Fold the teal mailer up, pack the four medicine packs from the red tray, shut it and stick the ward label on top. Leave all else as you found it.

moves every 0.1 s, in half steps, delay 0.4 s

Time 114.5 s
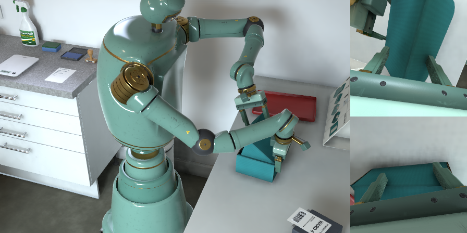C534 R599775587512597523457526413094e522733562 L577754610529590466418542540073e580688697

L491524505504500507500
L490518503503500505497
hold
hold
L498502501
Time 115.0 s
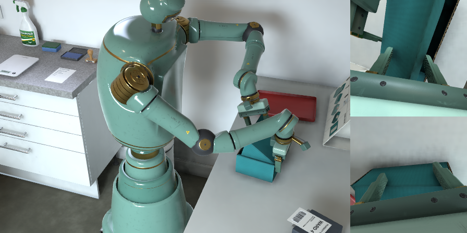C534 R599775587512597523457526414094e522733562 L578762609527591467418539541064e579693696

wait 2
L490502503505500509500
L482504509511498514500
L477508509518498522500
R497494495 L479514508524498528507
R493466469 L484520508527498530500
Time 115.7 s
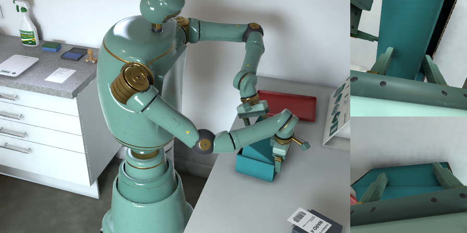C534 R599775587512597523457526413094e522733562 L578763610525591469417537541062e579693696

R486436441 L487524505528498527510
R476420433497498499500 L489522504522498522500
R467422438492496498460 L489520504515500517500
R459436447480490493460 L491514505
R454456455465482488460 L497500502502500503500
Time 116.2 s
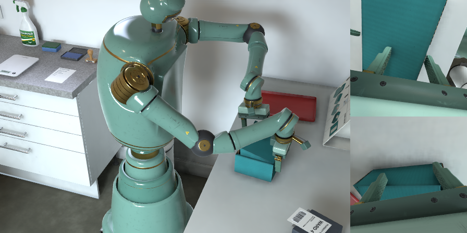C534 R597768581512597523457526413094e521732557 L574766612505599488411510544080e579691688

R451474462450476483476 L513468506
R451488464442470481500e461506451 L532434511503500501500
R448496468438468481500 L559430516503500498500
R447498469435468481500 L581444514505500497500
R443502476435470481500 L598458516506500499500
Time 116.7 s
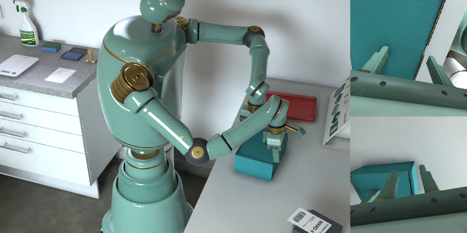C534 R587754568520598502470508405030e515732544 L573767613498600495410500544080e579691685

R443508483432472484500 L597466514506500499500
R439514492430474488500e454532493 L562480510
R438518498430476488500e451536499 L524492504
R436520501430476488500
R436520499429478491500e452524494 L498500501
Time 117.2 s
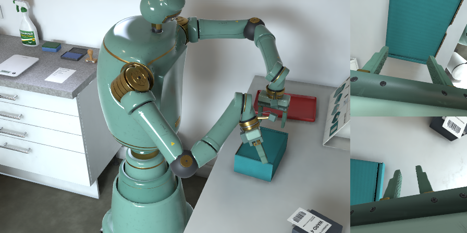C534 R573754560543580457492456410030e503736534 L595753616499600499410499545080e579684687

R453516488432480496500e460514491
R477512474439482504500e473498481
R510506450448484517500e499470468
R540500430455488529500e525442457
R558494418458492535500e543420455
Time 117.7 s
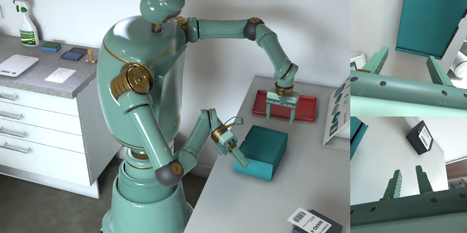C534 R558759559561538431501412452030e491742533 L597752617500600500410500545080e579684686

R566492412460494538500e549412461
R567492409461494540500e545414471
R568492408462494541500e542420480
R568492411463494539500e540428490
R561492419466494537500e536438497
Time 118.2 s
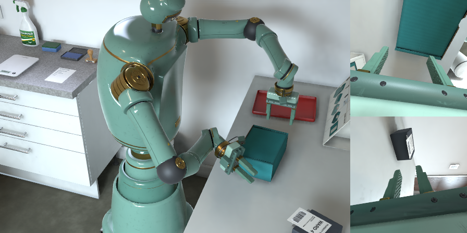C534 R569759541563521425526404495030e498727523 L598752617500600500410500544080e579684686

R539492449479496524500
R513496483493498509500
hold
hold
hold
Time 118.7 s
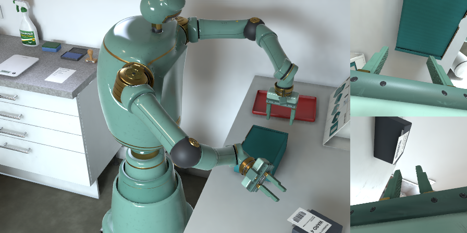C534 R585758520561515422554420526030e507710521 L598752617500600500410500544080e579684687

hold
hold
R498500501
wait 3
R503512501517498478500
R505526501536494455500
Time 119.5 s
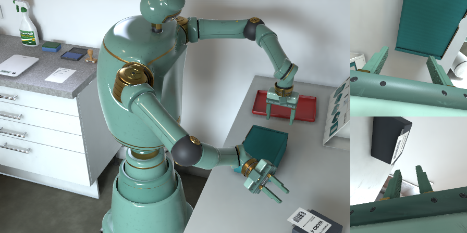C534 R585758520561515422554420527030e507710521 L598752617500600500410500544080e579684686

R506532499542492445500
R507532496541492448500e485522498
R514532492531494458500e495516503
R520528486521494469500
R523522479510496482500
R525512476
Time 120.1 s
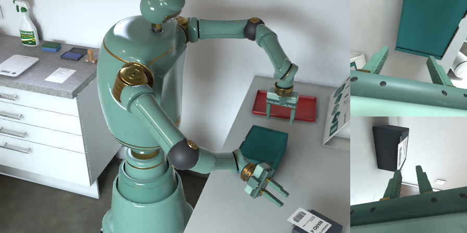C534 R587763520568514428527404506030e503715520 L598752617500600500410500544080e579684686

R525504476
R524498478500500500470
R514498485
hold
hold
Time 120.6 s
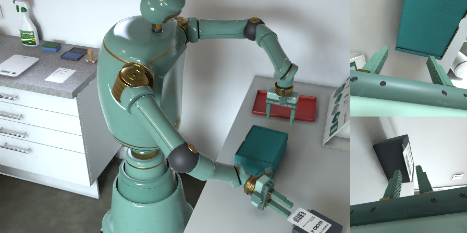C534 R593769515572510432508401493030e505718523 L598752617500600500410500544080e579684687

hold
hold
hold
hold
hold
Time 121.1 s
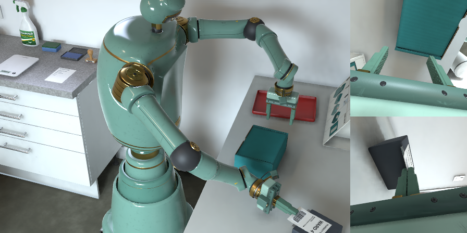C534 R595769512572510432507400493000e506717523 L598752617500600500410500544080e579684687

hold
R484476512502498503500
R471454529505496504500e477470469
R457448549504490502500e469470467
R455458564501484502500e466478471
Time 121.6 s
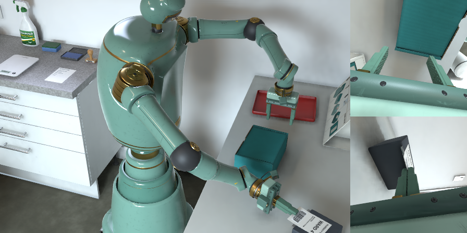C534 R595769512572510432507401493000e506717523 L598752617500600500410500544080e579684687

R447472578500474500500e463486473
R442478593499466498500e462490476
R436482599498462497500e464492479
R435482602498462497500e469494484
R436484604498460497500e474496488
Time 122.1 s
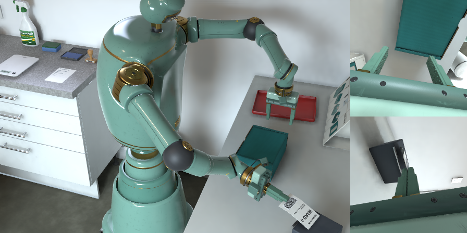C534 R586760523578514439511401492000e498711515 L597752617500600500410500544080e579684686

R437484601498462497500e481498492
R438486602499464498500e484510496
R446486605499470498500e490524503
R471486604
R495488605502500499500
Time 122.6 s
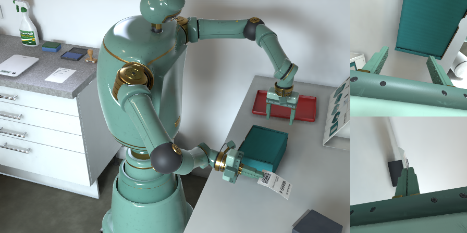C534 R569756549594512468511401496000e490710511 L598752617500600500410500544080e579684686

R520494607501518502500
R535496605501530502500e562620619
R541498604501532502500e556614641
R542498605501530502500e544596651
R545502606499524503500e538568650
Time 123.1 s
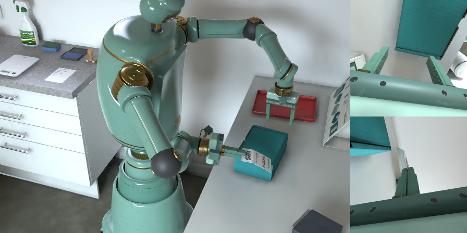C534 R560753575597512481511401498000e496725521 L597752617500600500410500544080e579684686

R541504599501516502500e536536630
R527502565
R510500524
hold
hold
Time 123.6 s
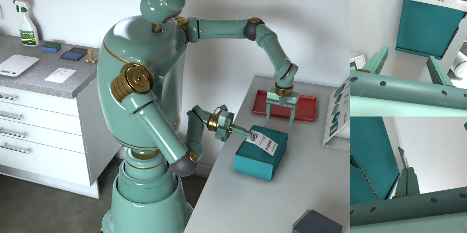C534 R571753602589514457513401494000e508747558 L598752617500600500410500544080e579684686

hold
hold
R501498502
hold
hold
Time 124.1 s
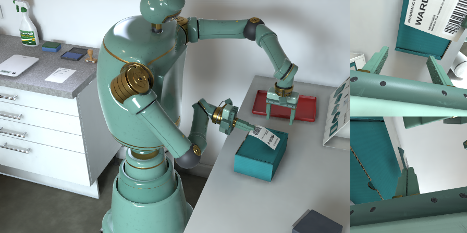C534 R574753608588514456513401494000e509747562 L597752617500600500410500544080e579684686

R500500500
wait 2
R495516503501500502500 L500498500500500500460
R491534505500500504500 L496502493500500500460
R490540503500500504500 L477518462500500500460
R494536501502500503500 L461536430499500498473e490518436
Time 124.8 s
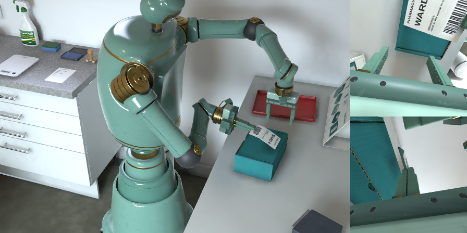C534 R574753608589514456513401494000e509747562 L598752617500600500410500544080e579684686

R494532501 L457544423e486522429
R492528502 L464544435500502500500e483524436
R495516503 L475538459e487524454
L486536476
L493536488
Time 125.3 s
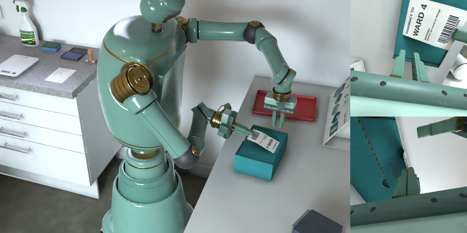C534 R573761609588517456515401492000e507749563 L592757607500600500410500544013e577687676

R500500500500500500514 L497532495
R498500501500500500512 L496520498
hold
hold
R497500502 L500508500500500500500
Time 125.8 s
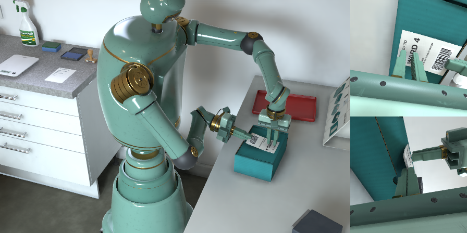C534 R572764609588517456516402492000e506750563 L588768599499600500411499545013e575693668

R485500507499496498500
R471498510501492497500
R465496512500492496500
R464494505500490496500 L496506500501500502516
R464492470500486496500e488486442 L485494507
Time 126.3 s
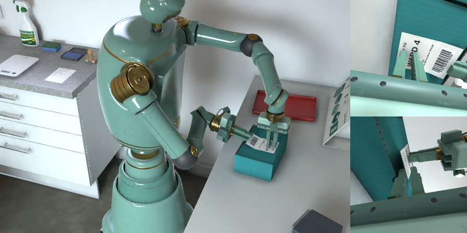C534 R571764609588517456515401493012e506750563 L588768599500600500411501545012e575693668

R462488429500484496500e486466399 L473484514
R462486406500486496500e478452385 L462482518
R462486402501490497500e468448388 L455488522
R465486399e464444400 L458500523500500500500
R469486397500500500540e459440408 L467510520
